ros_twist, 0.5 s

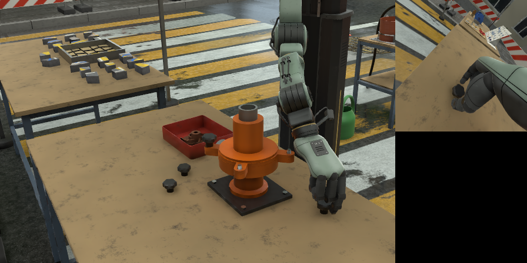R 593 434 815, 0 0 -100, 47 88 0, 31, tips 19 21 149, 19 91 150, 8 52 89, -13 49 80. Base. Camera 1483 853 1440, -66 -62 -41, -67 74 -5

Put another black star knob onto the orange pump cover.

twist: {linear: {x: 0.000, y: 0.001, z: -0.007}, angular: {x: 0.00, y: 0.00, z: 0.00}}
gripper: {position: 0.027}
thumb: {thumb_x: 0.000, thumb_y: 0.008, thumb_z: 0.000}
index: {index_x: -0.001, index_y: -0.007, index_z: 0.000}
middle: {middle_x: 0.000, middle_y: 0.000, middle_z: 0.000}
ring: {ring_x: 0.000, ring_y: 0.000, ring_z: 0.000}
cmd_vel: {linear: {x: 0.000, y: 0.000}, angular: {z: 0.000}}
